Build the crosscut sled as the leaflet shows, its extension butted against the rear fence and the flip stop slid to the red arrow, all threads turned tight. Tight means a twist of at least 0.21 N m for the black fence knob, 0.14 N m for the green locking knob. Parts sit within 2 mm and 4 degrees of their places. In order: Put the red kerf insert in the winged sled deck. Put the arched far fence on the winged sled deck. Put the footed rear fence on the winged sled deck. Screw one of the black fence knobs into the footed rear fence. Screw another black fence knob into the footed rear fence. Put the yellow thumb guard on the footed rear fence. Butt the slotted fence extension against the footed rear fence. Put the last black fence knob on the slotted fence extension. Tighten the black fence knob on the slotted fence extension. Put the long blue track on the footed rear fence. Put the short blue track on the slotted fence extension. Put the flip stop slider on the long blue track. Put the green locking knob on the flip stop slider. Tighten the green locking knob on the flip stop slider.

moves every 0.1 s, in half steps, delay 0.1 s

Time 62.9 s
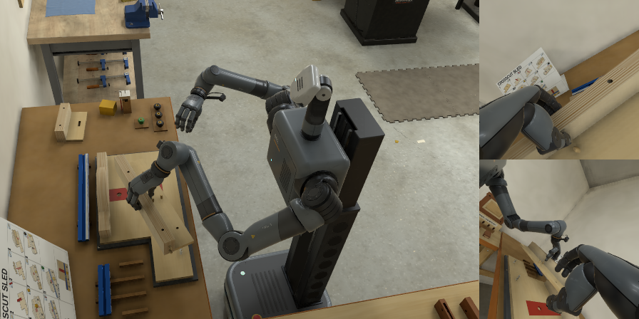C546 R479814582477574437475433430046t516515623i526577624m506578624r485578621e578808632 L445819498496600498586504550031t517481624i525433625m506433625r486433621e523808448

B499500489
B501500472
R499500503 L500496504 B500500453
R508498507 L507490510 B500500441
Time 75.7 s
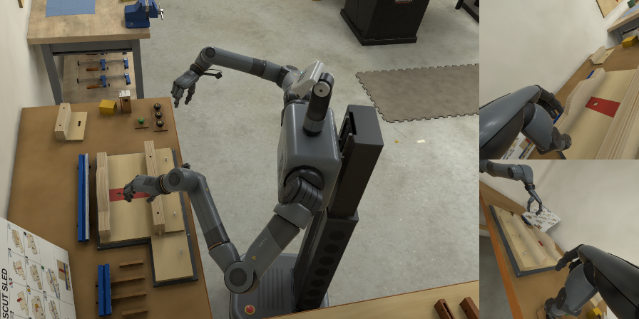C546 R465828636478594473436465432034t517511624i527580625m506544575r487540567e578795648 L444820499473596508593528474041t516482624i526424625m506424625r485425621e529813425

R403546553525512479500t500502500r500499500 L537474387507534519500
R415546545523510483500t500507499i499494499m500500499r500500499 L548476393509534518500
R431542535519508484500t501517498i499483497m500500497r500500497 L555478403510532515500
R448536525516506488500t500501500i500501500m500501500r500501500 L561482413509528514500e618416459
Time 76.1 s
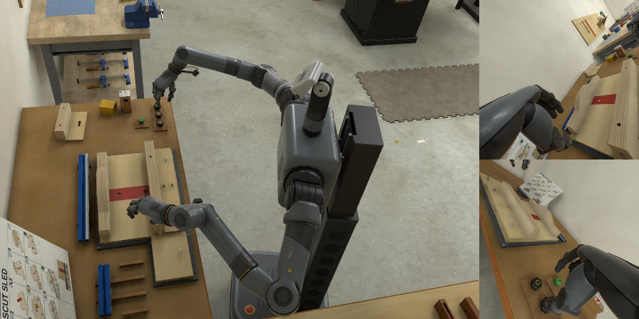C546 R447837647490599489428486432031t517513624i526577625m506544575r487540566e551792644 L450815478464591520580541456041t516482624i526424625m506424625r485425621e556800403

R468530516510504493500i501509501m500500501 L561486424511524513500e605464488
R482528509505502497500m500500502r500500502 L560488431510522511500e590528512
R488520503504500498500t500496500 L570490433509524509500e583574534
R494508501i500501500 L585492428511528510500
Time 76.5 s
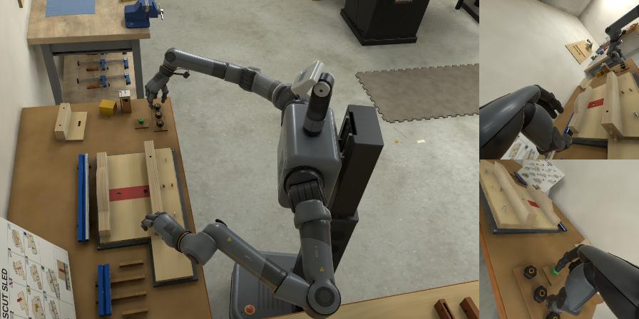C546 R440844651497600497426496433029t517515624i526578625m506544574r487540566e538792638 L464811461460585534565552445041t516482624i526424625m506424625r485425621e580792398

L593496431513530509500
L595500439513528509500
L585508450512524506500e540556552
L570514462511520504500e528538540
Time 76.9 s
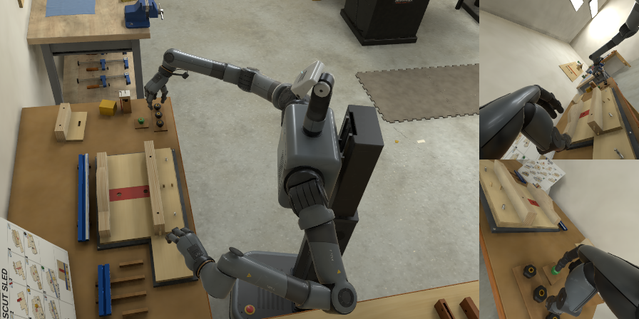C546 R439844651498600497426497433031t517514623i526579625m506544575r487540567e537792637 L486809446461577550545564438041t516482624i526424625m506424625r485425621e596809410

L551520473509514500500
L533526482
R500500500 L519522489
L509510496
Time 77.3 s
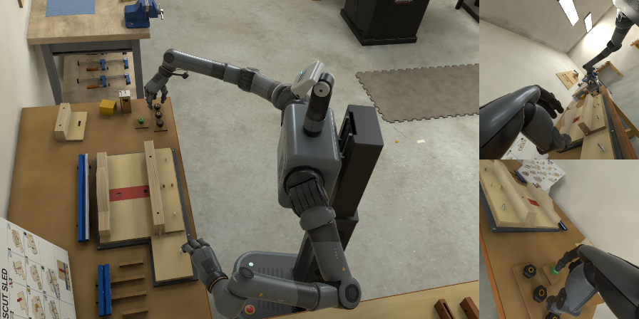C546 R439845651498600497426497433031t517514623i526579625m506544575r487540567e537792637 L496813441464574556540567437041t516482624i526424625m506424625r485425621e603815417

L502504499
hold
R500500500
hold
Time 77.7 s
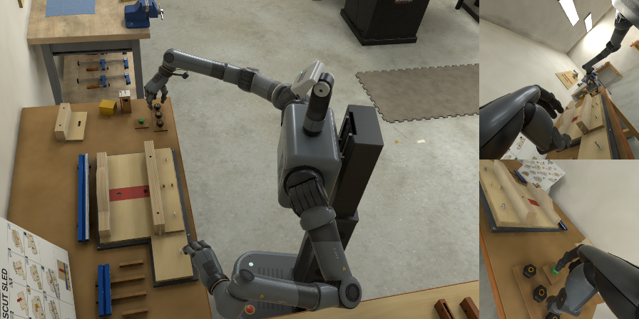C546 R439845651498600497426497433031t517514623i526579625m506544575r487540567e537792637 L496814441464574557540567437041t516482624i526424625m506424625r485425621e603815417

hold
R501520502
R504542503501500502500
R504554503
R501552502
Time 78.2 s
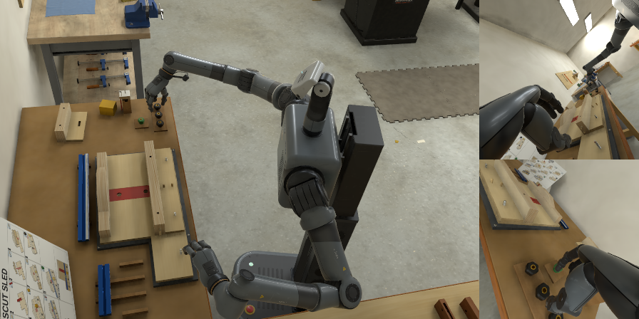C546 R439849651497600498426496433031t517514623i526579625m506544575r487540567e537794637 L496814441464574557540567437041t516482624i526424625m506424625r485425621e603815417

R500544500
R500532500 L500500500
R500516500
hold
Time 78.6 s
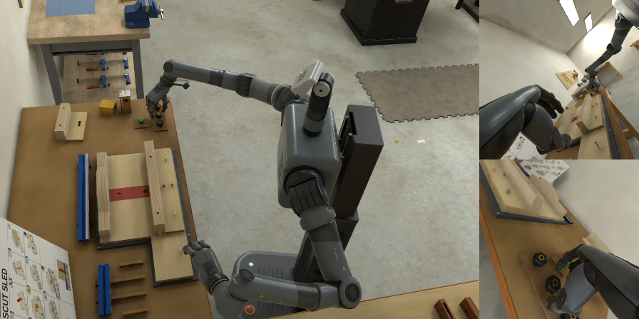C546 R439859652497600498426496433031t517514623i526579625m506544575r487540567e535797634 L496814441464574557540567437041t516482624i526424625m506424625r485425621e603815417

hold
hold
hold
R502500499500506500500t500506500i500495500
R502498499499510498500t500512500i499489500
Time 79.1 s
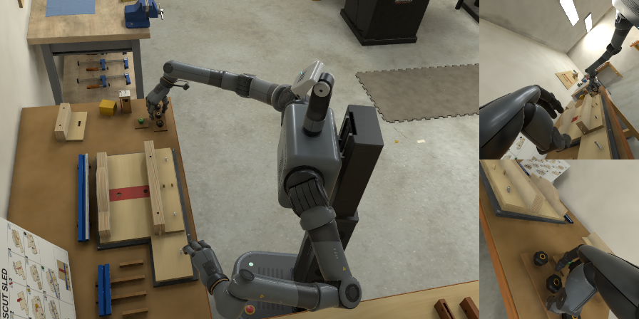C546 R439860652497600498426496433031t517514623i526579625m506544575r487540567e535797634 L496814441464574557540567437041t516482624i526424625m506424625r485425621e603815417

R502498499t500512500i499488500
Rt500510500i499489500
Rt501504499i500495499m500500499r500500499
Rt502514496i499487495m500500497r500500497
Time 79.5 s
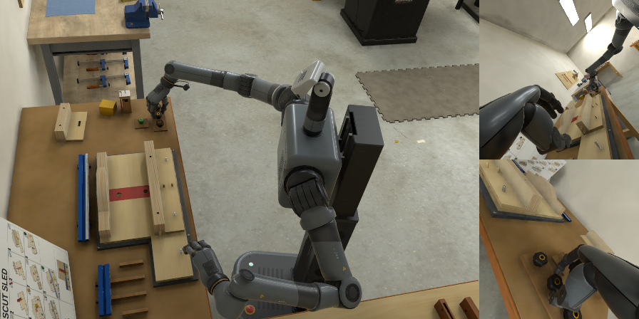C546 R440859652498600498423497436016t517523624i525568625m506544575r487540567e537798635 L496814441464574557540567437041t516482624i526424625m506424625r485425621e603815417

Rt502525492i498478491
Rt503526491i498477490m500500497r500500497
Rt504529491i498474490m500500497r500500497
Rt506529490i498473489m500500497r500500497
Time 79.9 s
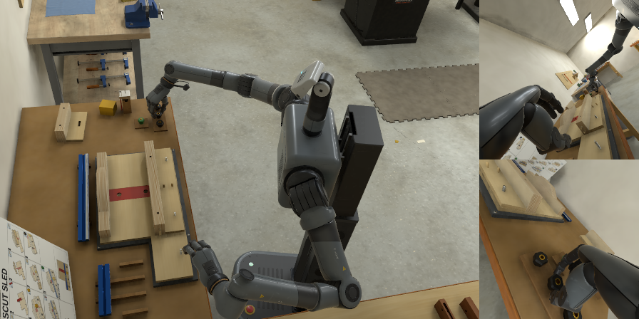C546 R440859652498600498423497436014t515525623i525566624m506544572r487540564e537798635 L496814441464574557540567437041t516482624i526424625m506424625r485425621e603815417

Rm500500497r500500497
Rm500500497r500500497
hold
R499496498m500500497r500501498
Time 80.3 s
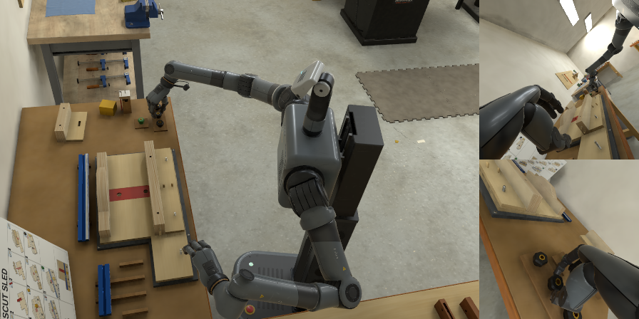C546 R440859652498600498423497436013t514525623i525566624m506544568r487540560e537798635 L496814441464574557540567437041t516482624i526424625m506424625r485425621e603815417

R501480497500498500500
R503460492500492500500t508528491i498475490m500500497r500501498
R508444465501474502500e507478514
R515442433502456499500
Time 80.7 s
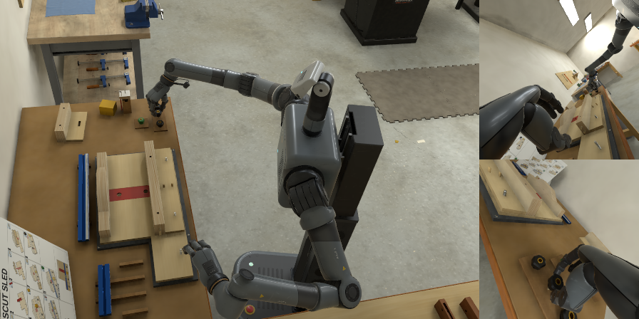C546 R440855651498600498425497434013t514525623i525566624m506544565r487541558e538797636 L496814441464574557540567437041t516482624i526424625m506424625r485425621e603815417

R522450407502446499500t507527491m500501499r500502499
R526460388500442500500
R530470382499442498500
R531478379499442498500
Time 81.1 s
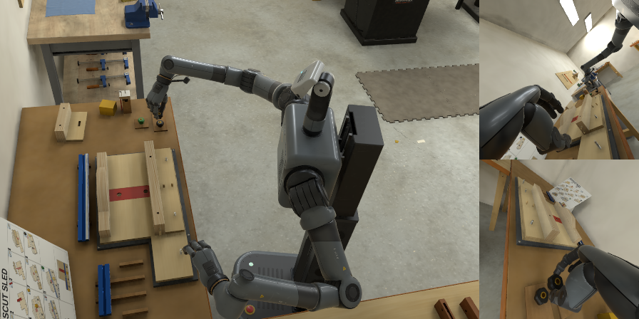C546 R444844632498600498455497411014t516525623i525566624m506545563r486543556e539794638 L496814441464574557540567437041t516482624i526424625m506424625r485425621e603815417

R529486375499442498500
R529490375499444498500e473506480
R529494380499446498500e469504477
R527498385499448498500
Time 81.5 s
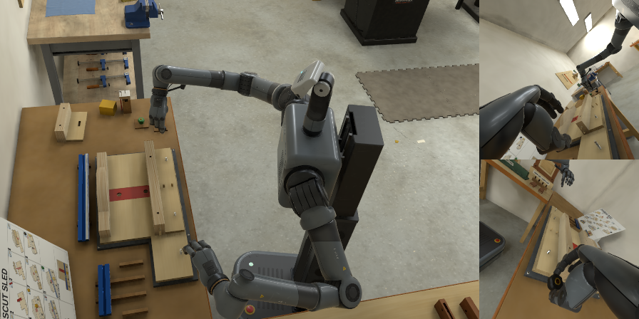C546 R450840605499600497496497400014t516525623i525566624m506545563r486543556e535796635 L496814441464574557540567437041t516482624i526424625m506424625r485425621e603815417

R523504400499454498500
R518510418499464498500
R514514442500476500500
R511518462500486500500
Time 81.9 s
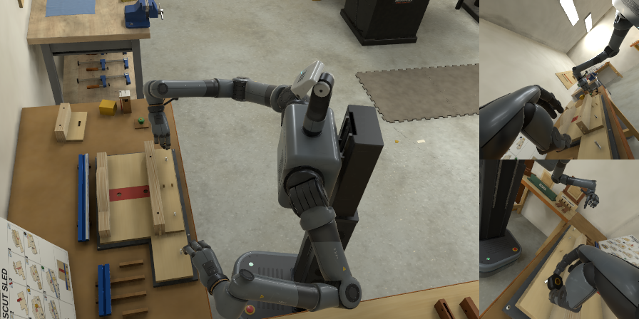C546 R455841583501600497530497405014t516525623i525566624m506545563r486543556e529798628 L496814441464574557540567437041t516482624i526424625m506424625r485425621e603815417

R505512482
R502504495
hold
hold
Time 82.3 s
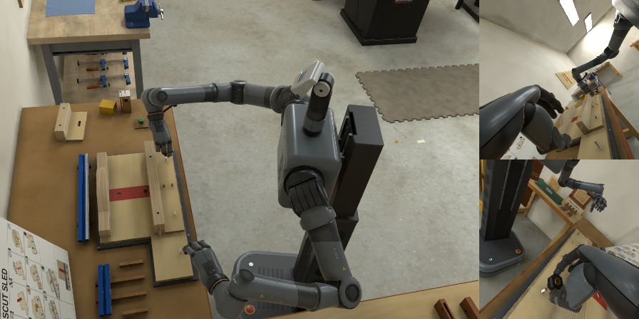C546 R456843578501600497536497407014t516525623i525566624m506545563r486543556e527800626 L496814441464574557540567437041t516482624i526424625m506424625r485425621e603815417

hold
R499514503
R497528504
R499522503
hold
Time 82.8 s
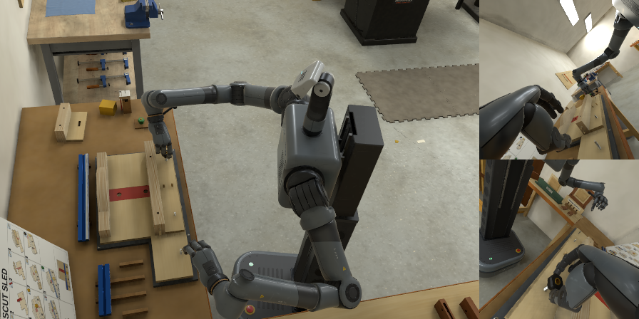C546 R456846578501600497536497407014t516525623i525566624m506545563r486543556e527801625 L496814441464574557540567437041t516482624i526424625m506424625r485425621e603815417

R500500500
hold
hold
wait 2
R499500503
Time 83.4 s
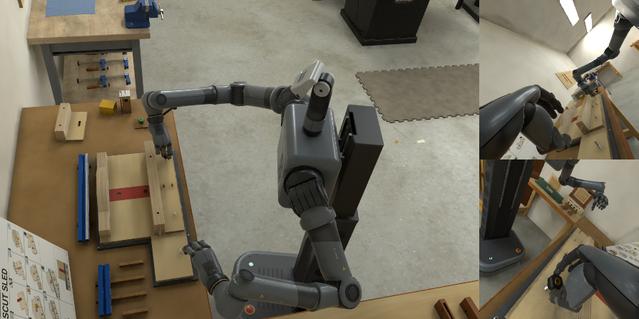C546 R456847578501600497536497407014t516525623i525566624m506545563r486543556e528801625 L496814441464574557540567437041t516482624i526424625m506424625r485425621e603815417

R499504503
R500508500
R500510500
R500510500
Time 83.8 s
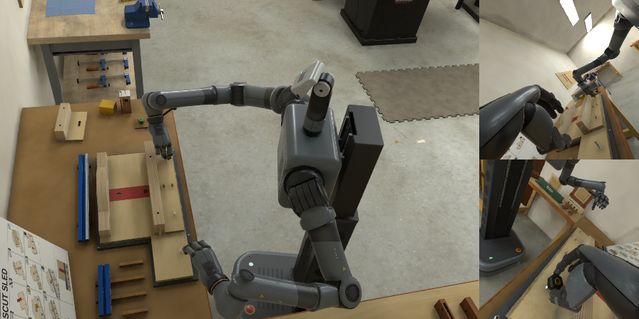C546 R456848578501600497536497407014t516525623i525566624m506545563r486543556e527802625 L496814441464574557540567437041t516482624i526424625m506424625r485425621e603815417

R500510500
R500510500
R500510500
R500510500
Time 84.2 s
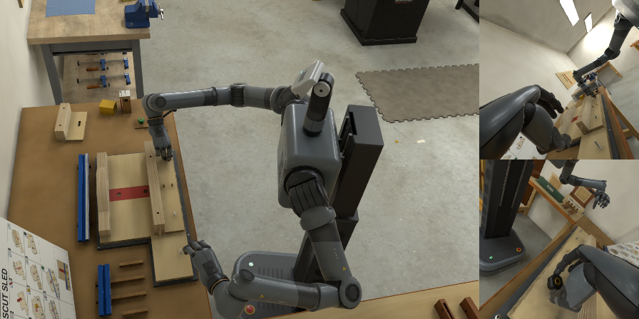C546 R456850578501600497536497407014t516525623i525566624m506545563r486543556e528802625 L496814441464574557540567437041t516482624i526424625m506424625r485425621e603815417

R500506500
R500500500
hold
hold
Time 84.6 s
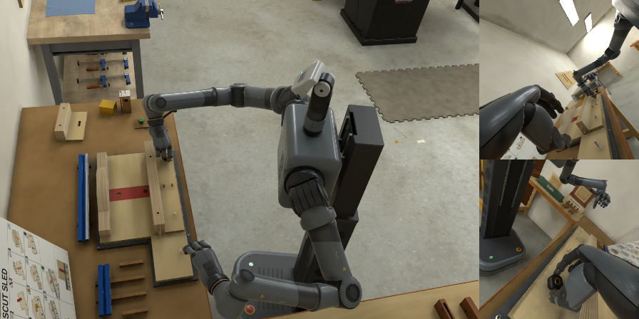C546 R456851578501600497536497407014t516525623i525566624m506545563r486543556e528803625 L496814441464574557540567437041t516482624i526424625m506424625r485425621e603815417

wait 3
Rt503515496i499486496
Rt500501500i500499500
Rt500499500i500501500
Rt500499500i500501500
R498500501t500499500i500501500
hold
hold
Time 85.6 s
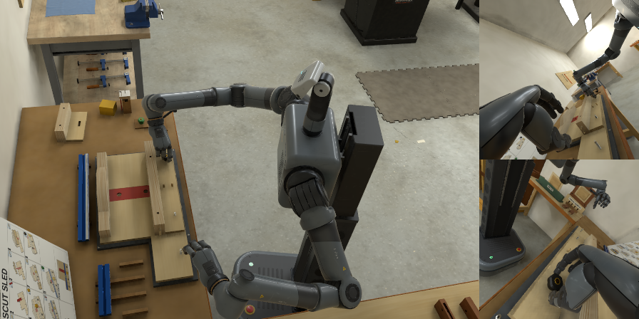C546 R456851578501600497536497407018t516523623i526569625m506545563r486543556e528803625 L496814441464574557540567437041t516482624i526424625m506424625r485425621e603815417

hold
R502500499498500505500
R503500501493500517500
R505498502489500523500
R508498503488502526500
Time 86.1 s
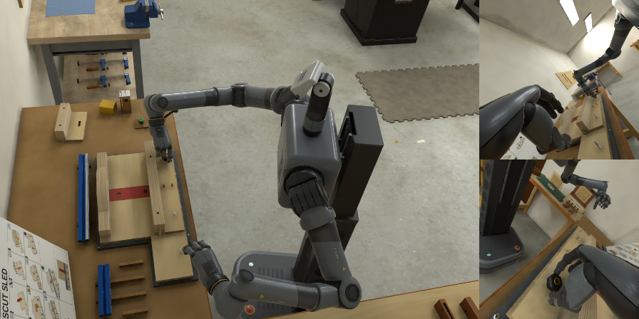C546 R456851578495600495536497407019t516522623i526569625m506545563r486543556e530804626 L496814441465574557540567437041t516482624i526424625m506424625r485425621e603815417

R507500501487502528500
R505500502487500528500i500498500
R509500509488500521500
R514500524494500510500t501501499
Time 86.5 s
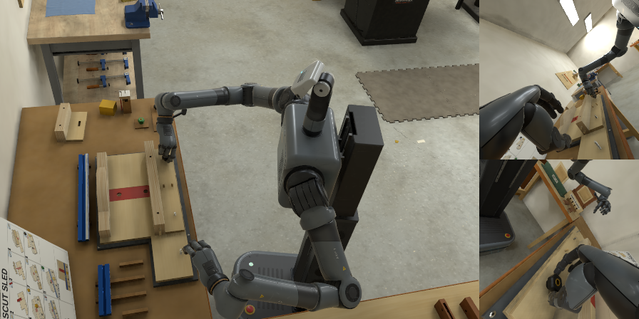C546 R457851578475596486536496407019t516522623i526569625m506545563r486543556e540807632 L496814441465574557540567437041t516482624i526424625m506424625r485425621e603815417

R506500526
R486500509i500497499
R468500493
R453500489i499492498
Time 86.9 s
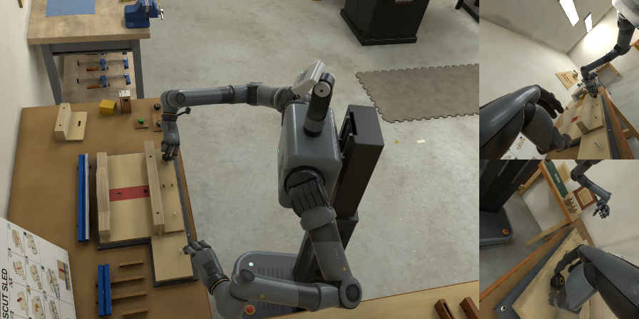C546 R458850581471594483537494407020t517523623i526573625m506545563r486543556e544807634 L497814441464574557540567437041t516482624i526424625m506424625r485425621e603815417

R463502482i499489498
R500502467t500499501i499488498
R530500466i499492498
R539498488i500501500m500499504r500499503
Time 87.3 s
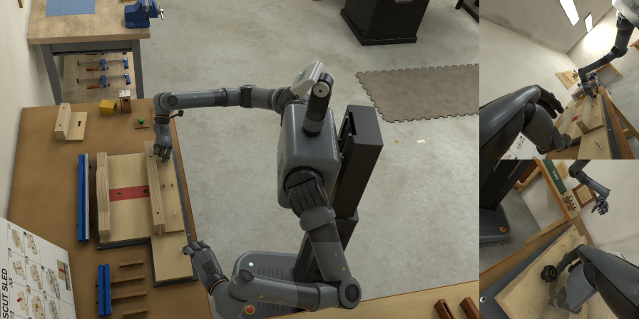C546 R452851576471594483537494407016t517522623i525566624m506545563r486543556e539808630 L496814441465574557540567437041t516482624i526424625m506424625r485425621e603815417

R539498508i500505501m500500506r500498506
R545500512t503505500m500499505r500499505
R535500517t505510499m500500503r500499503
R503500534t506513499
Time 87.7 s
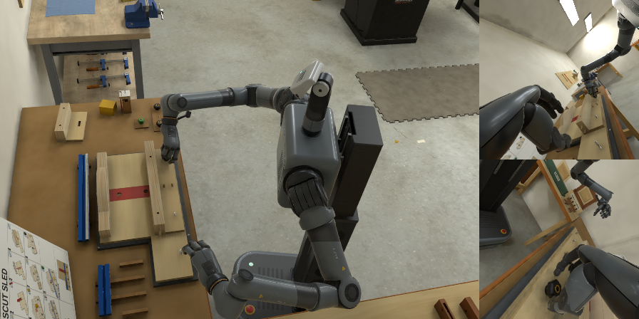C546 R460851576470594483536495407027t513512624i525568624m506544568r487542561e546808634 L496814441465574557540567437041t516482624i526424625m506424625r485425621e603815417

R472498534t504511499m500500501
R460500510t501503500m500500502r500499502
R460502490t499499500i500501500m500500503r500499503
R453502489501502502500t499497500i500497500
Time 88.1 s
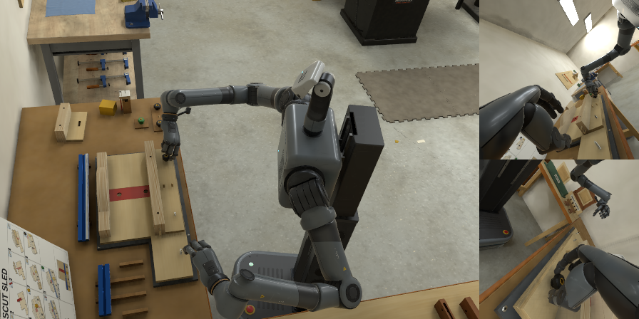C546 R458850581471594482537494407017t518525623i526573625m506544570r487541562e544808633 L496814441464574557540567437041t516482624i526424625m506424625r485425621e603815417

R465502483i499493500r500500501
R501502466t499498500i499491499e496500497
R530500466m500500501
R540498490i500500499m500500502r500500501
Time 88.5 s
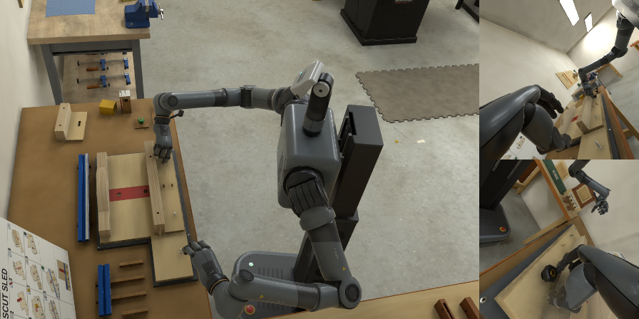C546 R451851577471594483536494407018t517523623i526571625m506544572r487540565e539808630 L496814441464574557540567437041t516482624i526424625m506424625r485425621e603815417

R539498508t500501500i500502500r500500502
R545500512t504505500
R535500519t507510500i500501501
R505498533t507514500
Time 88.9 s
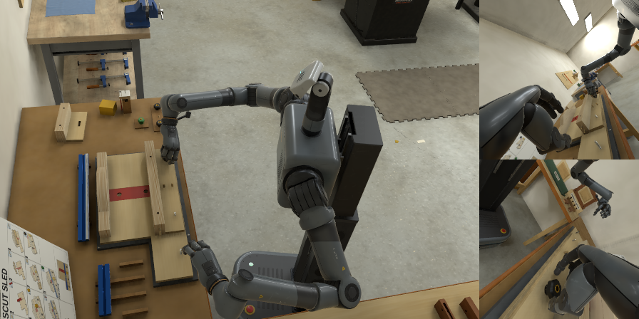C546 R458851576470594483536495407027t512513623i526569624m506544574r487540566e546808634 L496814441465574557540567437041t516482624i526424625m506424625r485425621e603815417

R474498534t505512499
R461500512t501503500
R460504490t498498500
R453502489
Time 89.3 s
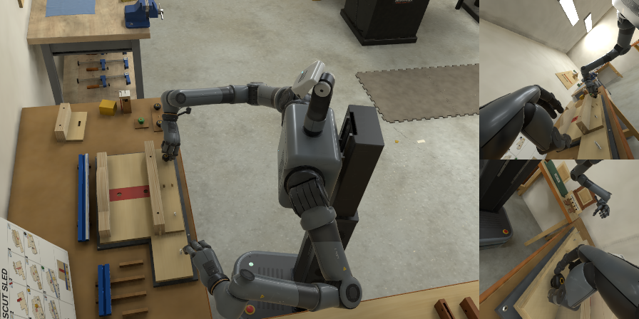C546 R458851581471594482536494407016t519526623i526573625m506544574r487540566e544807634 L496814441464574557540567437041t516482624i526424625m506424625r485425621e603815417

R465502483i499493499
R501502466i499491499
R529500464t500499500i500496499
R539498488i500500499m500500501
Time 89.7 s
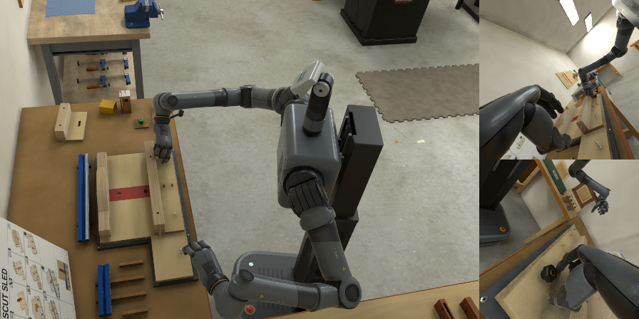C546 R452851576471594483536494407017t517523624i526570625m506544574r487540566e539808630 L496814441465574557540567437041t516482624i526424625m506424625r485425621e603815417

R540498510i500502500
R546500513t504505500
R535500519t506510500
R503500534t507513499
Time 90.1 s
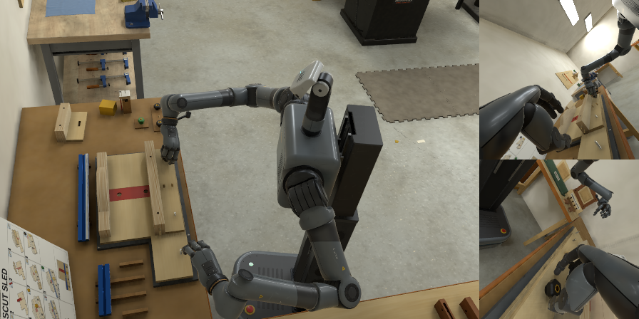C546 R460851576470594483536495407028t512513624i526570625m506544575r487540566e546808634 L496814441465574557540567437041t516482624i526424625m506424625r485425621e603815417

R473498533t505512498
R460500510t501503499
R461502492t498498500
R455500490
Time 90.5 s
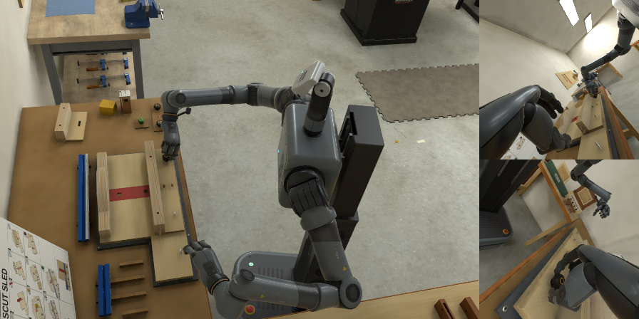C546 R458851581471594482536494407016t519526623i526574625m506544575r487540566e544808634 L496814441464574557540567437041t516482624i526424625m506424625r485425621e603815417

R467502482i499492500
R500502467i499491499
R527500465i500496499e516502510
R539498488i500500499
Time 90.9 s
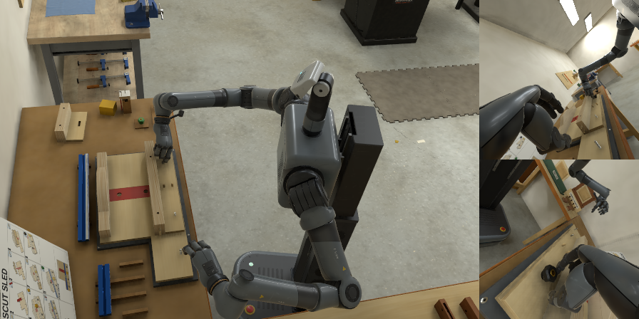C546 R452851576471594483536494407017t517523623i526569625m506544575r487540566e539808630 L496814441465574557540567437041t516482624i526424625m506424625r485425621e603815417

R542500509i500502500
R546500513t504504500
R535500519t507509500
R505500533t507513500
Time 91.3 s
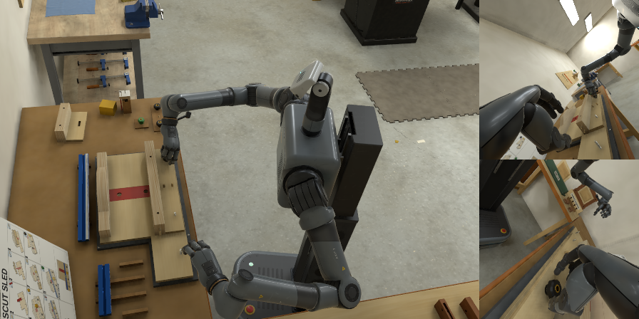C546 R458851576469594483536495407026t512514624i526570624m506544575r487540566e546808634 L496814441465574557540567437041t516482624i526424625m506424625r485425621e603815417

R481500538t505511499
R482500522t501503499
Rt498498500
hold
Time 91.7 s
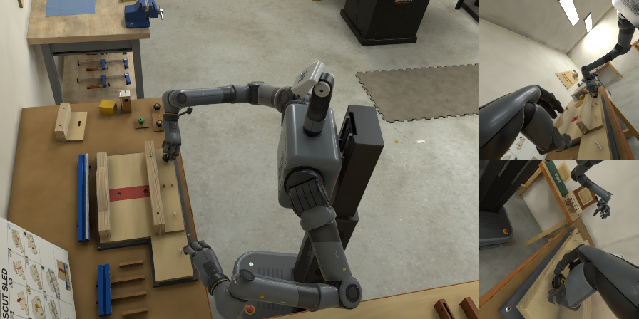C546 R459851582470594483536494407015t519526623i526571625m506544575r487540566e546807635 L496814441464574557540567437041t516482624i526424625m506424625r485425621e603815417

hold
R483500493
R466500485i500498500
R456500486
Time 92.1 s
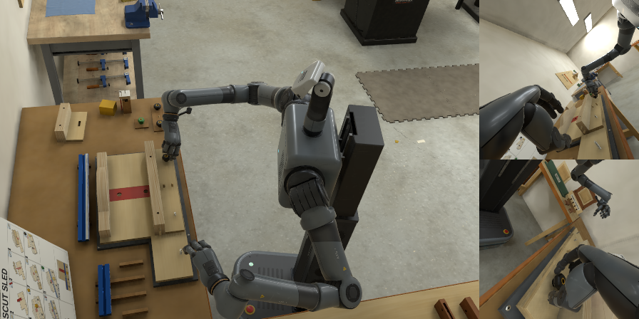C546 R459851582470594483536495407018t517523624i526571625m506544575r487540566e545807634 L496814441464574557540567437041t516482624i526424625m506424625r485425621e603815417

R456500486i499493500
R484502472i499490499
R521502461i499492499
R540500477i500499500
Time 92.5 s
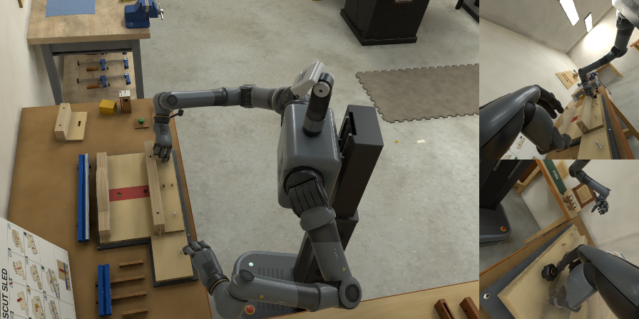C546 R451851578470594483536495407019t517523624i526571625m506544575r487540566e538808630 L496814441464574557540567437041t516482624i526424625m506424625r485425621e603815417

R539498503i500502500
R544500512i500503500
R544498514t506508500
R517498527t507512499
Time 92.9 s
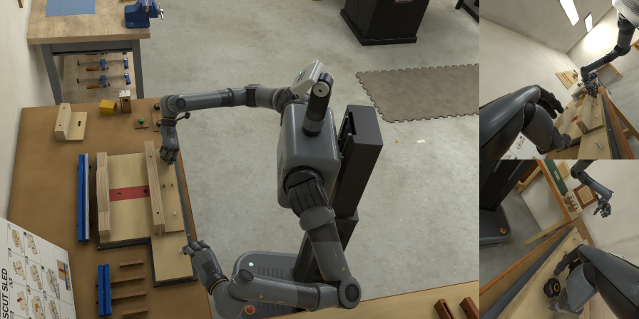C546 R458851575470594483536495407025t511514624i525569625m506544575r487540566e545808634 L496814441465574557540567437041t516482624i526424625m506424625r485425621e603815417

R483498539t506514499
R464500522t502506499
R461502497t499499500
R456500488
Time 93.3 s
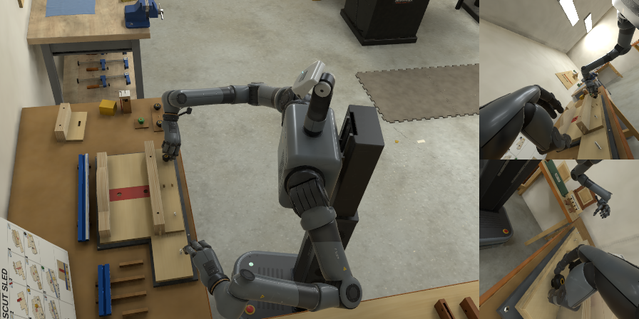C546 R458851582470594483536494407016t519526623i526572625m506544575r487540566e545808634 L496814441464574557540567437041t516482624i526424625m506424625r485425621e603815417

R456500488i499493499
R485502474t499498500i499491499
R521502461i499492499
R538500477i500499500
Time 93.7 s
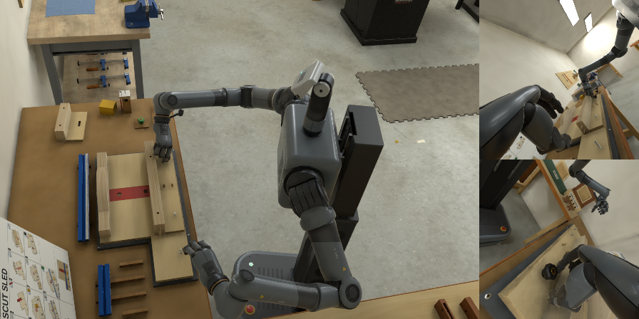C546 R451851577471594483536494407018t517523623i526570625m506544575r487540566e538808630 L496814441464574557540567437041t516482624i526424625m506424625r485425621e603815417

R539498503
R543500511i500502500e534494526
R544500514t506508500
R517498527t507512500
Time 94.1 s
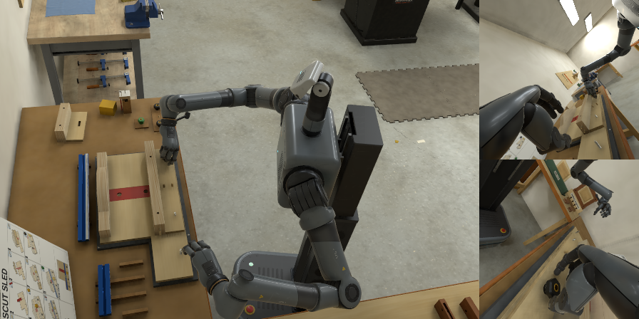C546 R459851576470594483536495407027t512513624i526569625m506544575r487540566e545808634 L496814441465574557540567437041t516482624i526424625m506424625r485425621e603815417

R483498539t506513499
R464500522t502506499
R461502497t499500500
R456500488t498497500i500498500
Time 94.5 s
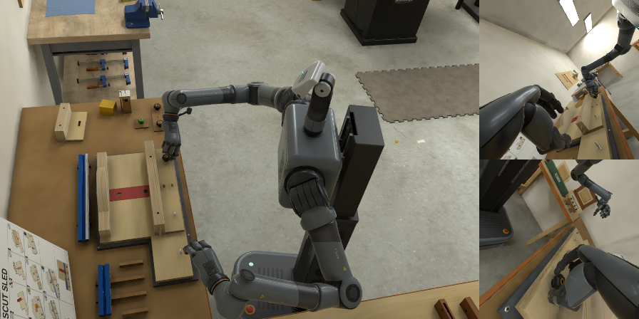C546 R458851582470594483536494407016t519525623i526572625m506544575r487540566e545807634 L496814441464574557540567437041t516482624i526424625m506424625r485425621e603815417

R456502488i499493500
R485502474t499498500i499491499
R521502461i499492499
R538500477i500499500
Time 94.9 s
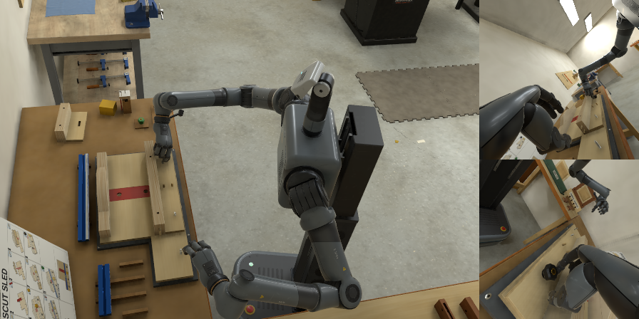C546 R451851578470594483536494407019t517523623i526572625m506544575r487540566e538808630 L496814441464574557540567437041t516482624i526424625m506424625r485425621e603815417

R538498502
R543500511i500502500
R544498514t506508500
R518498529t507512500i500501500
